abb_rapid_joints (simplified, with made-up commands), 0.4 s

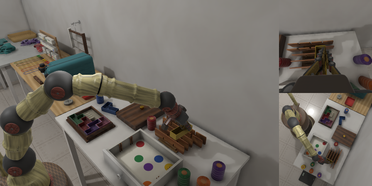R joints 38 16 31 67 26 39 -46, 697 -428 160, 55 -9 -83, -15 -99 1, 2. Torso joints 35. Base. Camera -39 -839 880, 60 60 -52, 68 -73 -6
MoveAbsJ [38.2,16.1,30.9,66.8,25.9,38.5,-46.5], v10, fine, tool0;
g_MoveTo 1.7;
Set_torso [34.9];
Set_base [0.0,0.0,0.0];

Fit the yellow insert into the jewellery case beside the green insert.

MoveAbsJ [31.4,5.7,33.7,78.2,21.0,34.8,-38.1], v300, fine, tool0;
g_MoveTo 0.0;
Set_base [0.2,0.2,0.0];
